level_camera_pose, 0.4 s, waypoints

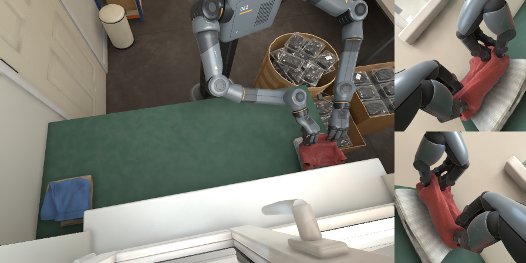R 527 893 322, 8 90 -43, 58 -40 -71, 1, tips 16 41 122, 24 58 125, 6 59 126, -13 51 121. L 640 889 339, 10 89 -44, 26 40 88, 2, tips 16 -40 122, 25 -60 125, 6 -58 126, -13 -51 121. Base. Camera 974, 1 93 38, 100 -1 0
R632723330508590457558460429001t500500500i500500500m500500500r500500500 L660722335510589456526540588002t500500500i500500500m500500500r500500500 B500500500

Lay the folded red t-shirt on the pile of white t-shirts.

R632726331509586449556454432000t505531484i498479490m500485493 L660725335510585448528547584000t506468483i498522490m500515493r500501500
